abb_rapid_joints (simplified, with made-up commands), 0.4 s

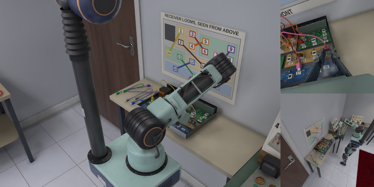R joints 10 71 44 125 -146 70 -41, 520 190 52, 71 1 -70, 1 -100 0, 20. Torso joints 445. Base. Camera -393 -520 991, 52 65 -55, 75 -66 -6
MoveAbsJ [9.6,70.9,43.6,125.4,-146.0,69.7,-41.1], v10, fine, tool0;
g_MoveTo 19.8;
Set_torso [445.0];
Set_base [0.0,0.0,0.0];

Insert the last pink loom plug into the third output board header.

MoveAbsJ [9.5,70.5,43.8,125.6,-145.5,69.7,-41.2], v10, fine, tool0;
g_MoveTo 32.7;
Set_base [-0.1,0.0,0.0];
